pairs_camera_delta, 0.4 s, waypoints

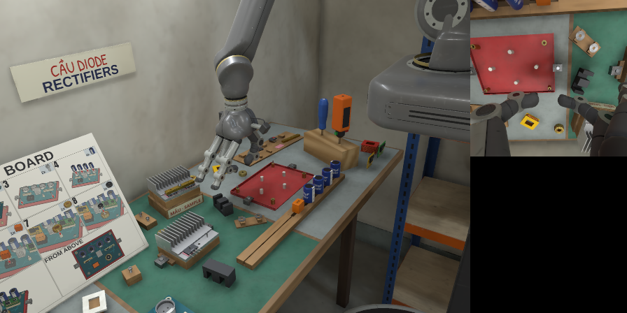R 17 30 1014, 8 89 45, -70 37 -61, 32, tips 0 -29 158, 30 124 157, 0 26 160, -30 125 157. Base. Camera 570, -7 -89 -44

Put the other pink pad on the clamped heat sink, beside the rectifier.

position x=+68 y=-70 z=+132 rotation rx=+0.1 ry=+2.5 rz=+1.9 thumb thumb_x=+0 thumb_y=-1 thumb_z=+0 index index_x=+0 index_y=+0 index_z=+0 middle middle_x=+0 middle_y=+0 middle_z=+0 ring ring_x=+0 ring_y=+0 ring_z=+0 | base forward=+0 left=+0 turn_left=+0.0
